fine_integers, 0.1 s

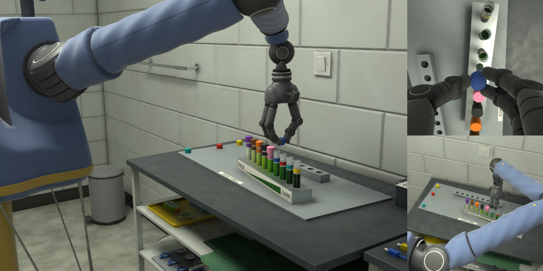R 692 -405 175, 1 -1 -100, -98 21 -1, 13, tips 0 -17 176, 15 19 178, -15 19 177. Camera -297 -1522 523, 52 83 -22, 84 -54 -3
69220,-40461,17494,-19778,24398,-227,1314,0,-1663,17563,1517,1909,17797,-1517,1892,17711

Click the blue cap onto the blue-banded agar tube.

68486,-39441,17438,-19689,24544,-54,0,0,224,16676,1517,138,17129,-1517,507,17189
